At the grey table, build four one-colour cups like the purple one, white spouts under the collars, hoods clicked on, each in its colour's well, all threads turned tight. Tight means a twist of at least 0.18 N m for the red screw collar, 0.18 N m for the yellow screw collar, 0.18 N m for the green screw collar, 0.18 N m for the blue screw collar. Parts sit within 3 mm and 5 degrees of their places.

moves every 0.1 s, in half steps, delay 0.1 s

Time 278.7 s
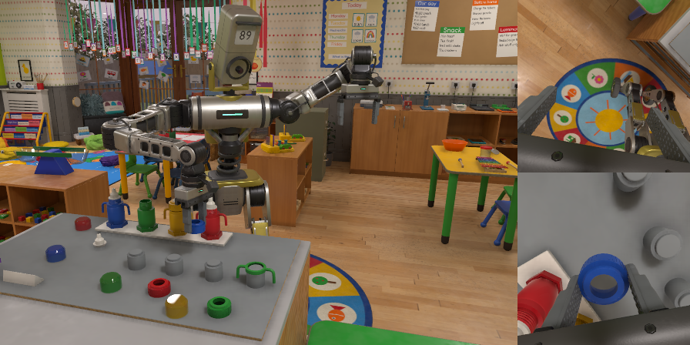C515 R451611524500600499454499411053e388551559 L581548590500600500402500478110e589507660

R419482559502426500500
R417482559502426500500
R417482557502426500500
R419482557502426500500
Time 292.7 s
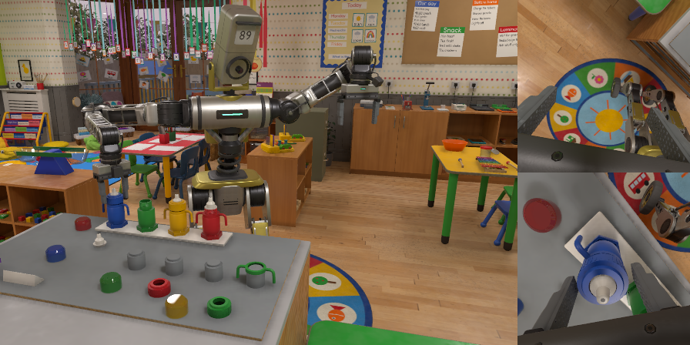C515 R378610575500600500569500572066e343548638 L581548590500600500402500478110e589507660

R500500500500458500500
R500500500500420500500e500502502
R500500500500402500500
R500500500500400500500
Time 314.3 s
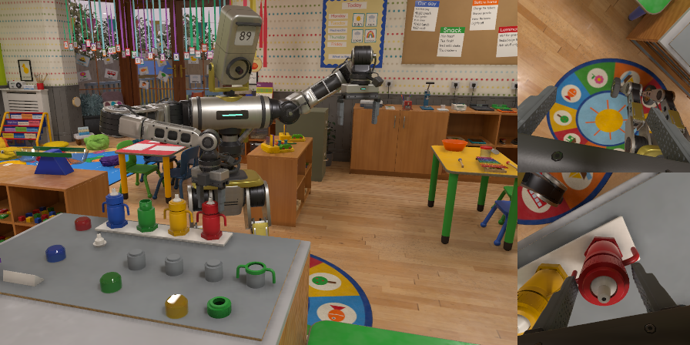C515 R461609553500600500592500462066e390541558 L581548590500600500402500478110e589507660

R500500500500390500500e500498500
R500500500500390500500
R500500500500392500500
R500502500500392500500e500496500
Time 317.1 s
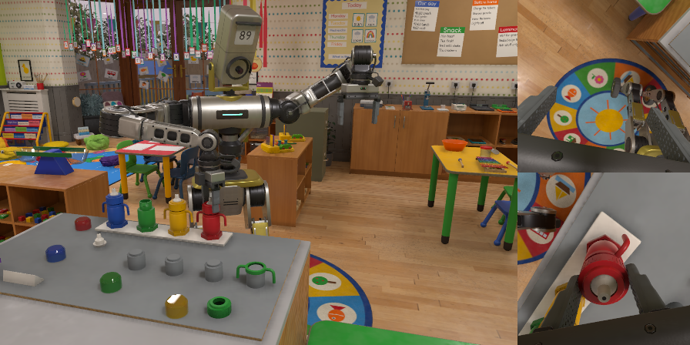C515 R461609553500600500547500412054e390541558 L581547590500600500402500478110e589507660

R500500502500608500500e498498500
R500500502500608500500
R502502502502610500500
R502502500502610498500e502502500
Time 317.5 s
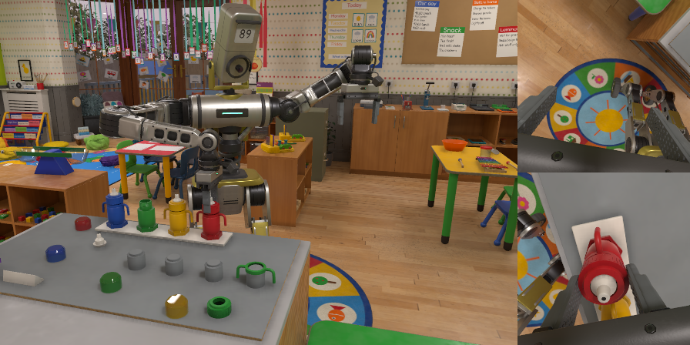C515 R461609553500600499467499406054e390542558 L581547590500600500402500478110e589506661

R500500502500610498500
R500500502500610498500
R502500500502608498500
R502500500502608498500
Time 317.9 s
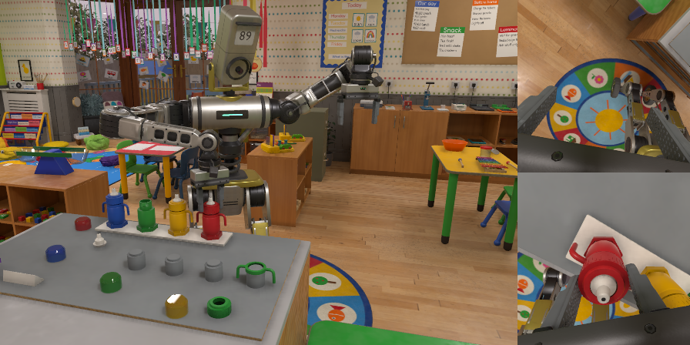C515 R461610553500600499408500462054e390542558 L581547590500600500402500478110e589507660

R502500500500610500500e498498500
R502500500500610498500
R502500500500608498500
R502500500500608498500
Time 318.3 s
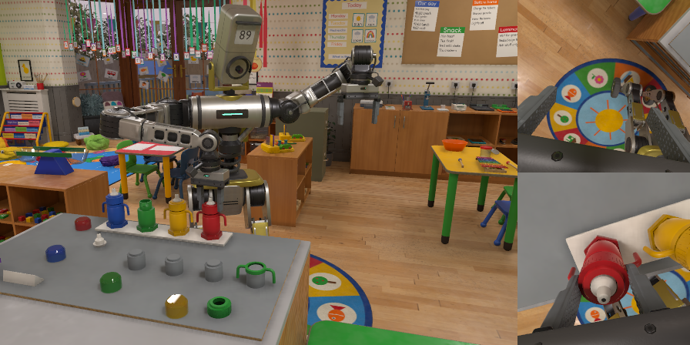C515 R461610553500600500409500542054e390543558 L581547590500600500402500478110e589507660

R502500500500610498500e498502502
R500500500500610498500
R500500500500584500500
R502500500500540500500
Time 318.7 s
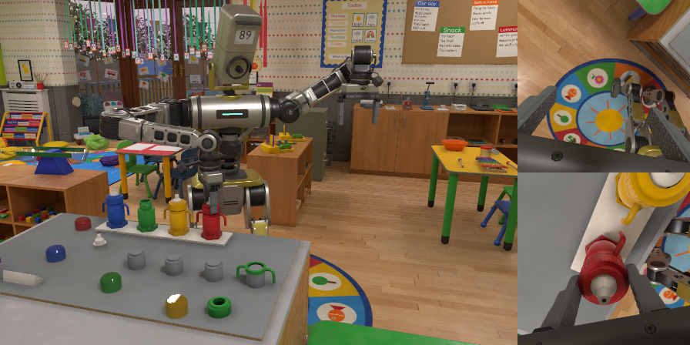C515 R461610553500600500468500595054e390544558 L581547590500600500402500478110e589507660

R500500500500510500512
R500500500
hold
hold
R500500500500478500500
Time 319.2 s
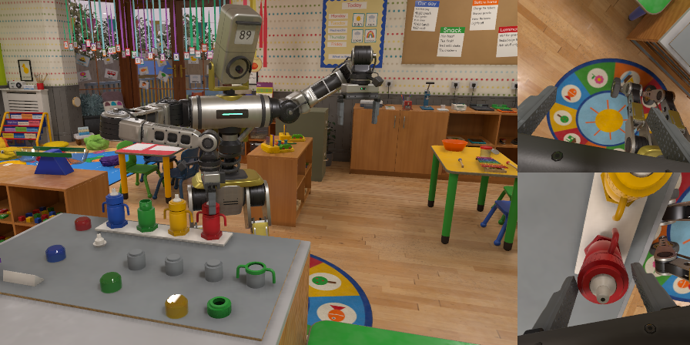C515 R461610553500600500477500597066e390544558 L581547590500600500402500478110e589507660

R500500500500440500500
R500500500500414500500e498494500
R500500500500406500500
R500500500500404500500
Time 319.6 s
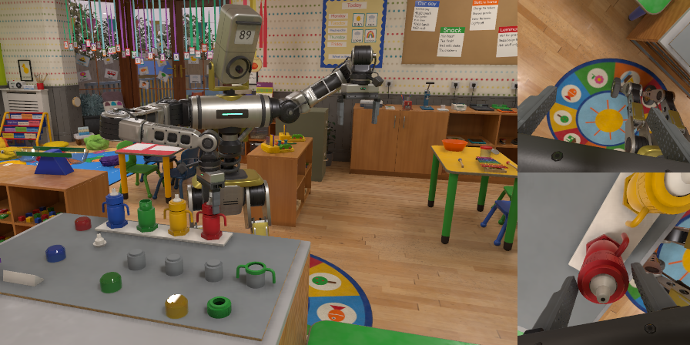C515 R461610553500600500442500581066e390544558 L581547590500600500402500478110e589507661

R500500500500404500500
R500500500500404500500
R500500500500404500500e502492500
R500500500500404500500
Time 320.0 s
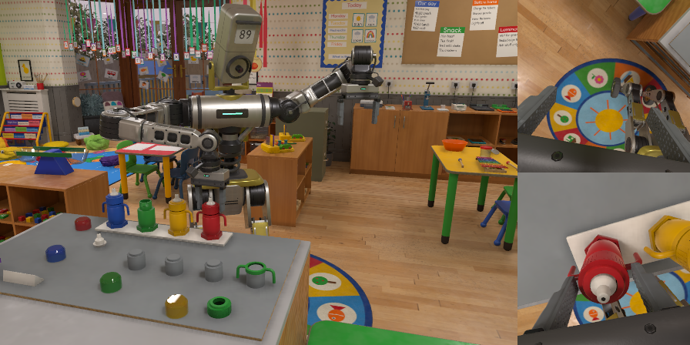C515 R461610553500600500402500522066e390543558 L581548590500600500402500478110e589507661

R500500500500404500500
R500500500500426500500
R500500500500464500500
hold
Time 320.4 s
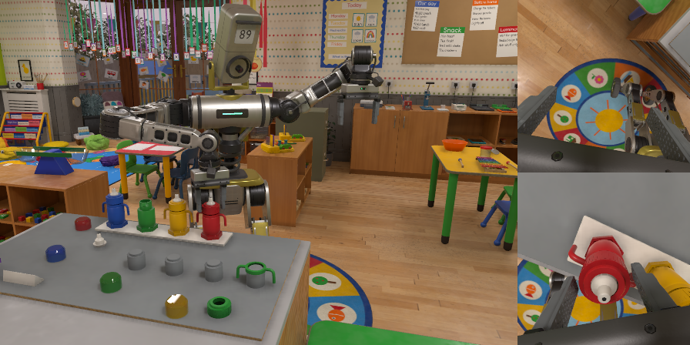C515 R461610553500600500410500456066e390543558 L581547590500600500402500478110e589507661

hold
R500500500500502500483
hold
hold
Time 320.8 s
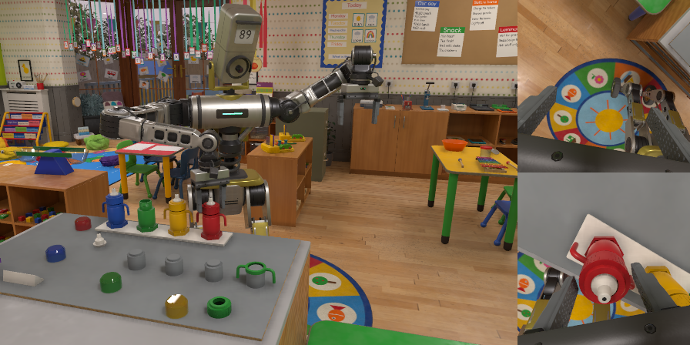C515 R461610553500600500412500453061e390543558 L581547590500600500402500478110e589507661

hold
hold
R500500500500500500494
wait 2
R500500500500536500500
R500500500500572500500
R500500500500584500500e502496500
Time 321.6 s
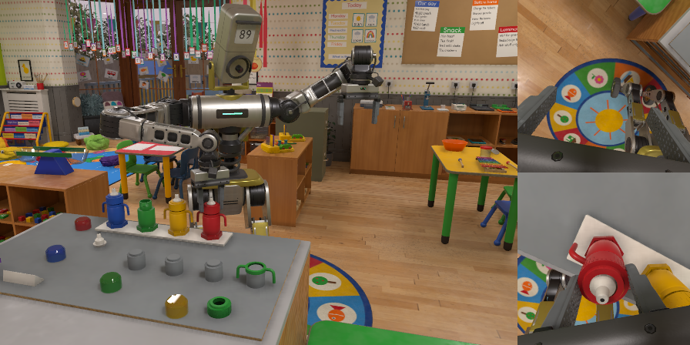C515 R461610553500600500407500463053e390543558 L581547590500600500402500478110e589507661

R500500500500584500500
R500500500500584500500
R498500500500582500500
R498500500500564500500
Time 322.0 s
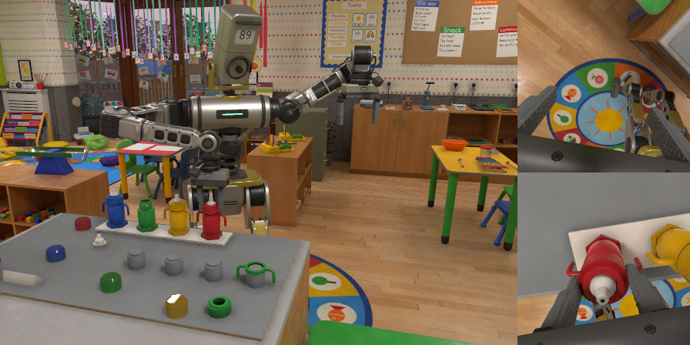C515 R461610553500600500403500526053e390543558 L581547590500600500402500478110e589507660

R500500500500542500500
R500500500502532502500
R500500500502530502500
R500500502500520500500
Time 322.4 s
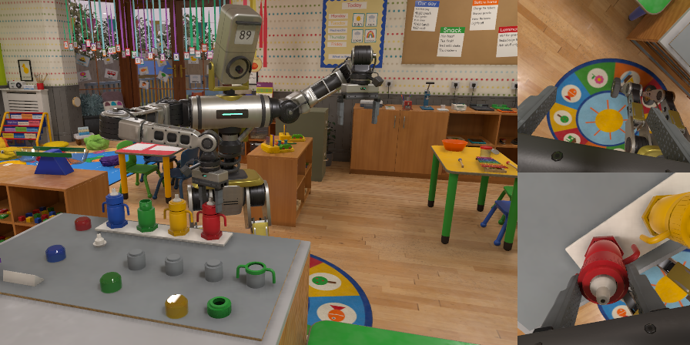C515 R461610553500600500420500560053e390544558 L581547590500600500402500478110e589507660

hold
R498500500
R500500500500500500500
hold
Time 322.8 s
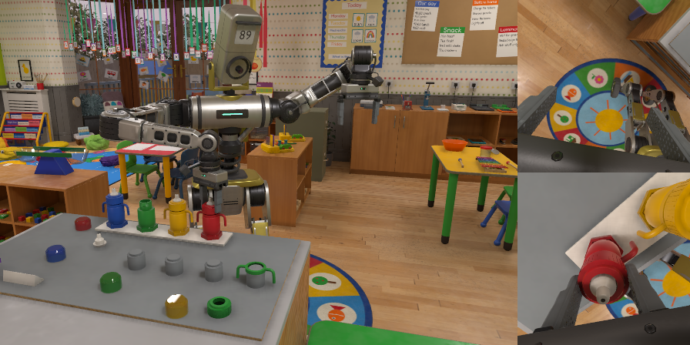C515 R461610553500600500425500566053e390544558 L581547590500600500402500478110e589507660

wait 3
R500500500500512500500
R500500500500522500500
R500500500500518500500
R500500500500510500500
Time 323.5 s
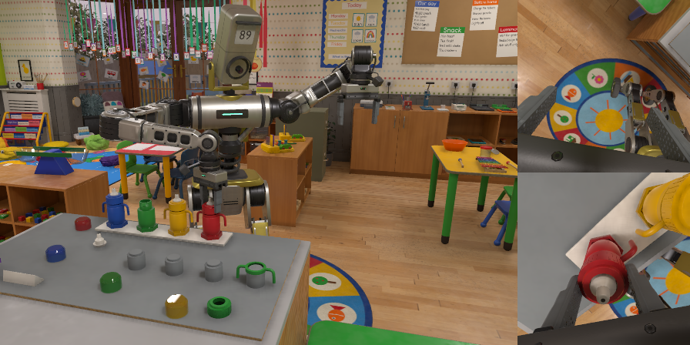C515 R461610553500600500429500571053e390544558 L581547590500600500402500478110e589507660

hold
hold
R500500500500506500523
hold
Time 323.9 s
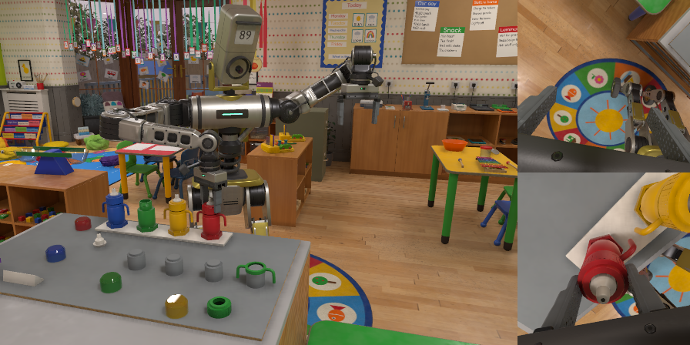C515 R461610553500600500431500572053e390544558 L581547590500600500402500478110e589507660

hold
hold
R500482500
R500450500
